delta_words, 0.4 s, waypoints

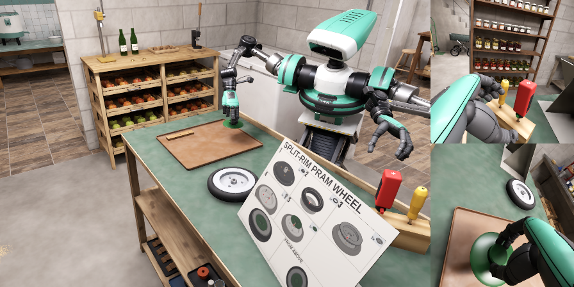R 87 605 1326, -1 100 -1, 9 -1 -100, 33, tips 16 21 124, 24 69 126, 6 69 125, -10 43 56, -22 41 51. L 527 480 825, -49 63 -60, -60 26 76, 68, tips 15 -5 125, 21 -88 126, 4 -88 125, -13 -89 122, -27 -87 110. Base. Camera 1523, 0 48 88, 100 0 0

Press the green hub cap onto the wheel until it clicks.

R left 33 up 1 near 166 cw 9 tipright 1 close 15t502519496i499489497m500492497r500500501l501499501 L left 1 down 1 near 1 tipaway 0 close 1t500500500i500500500r500500500l499496499 B500500500
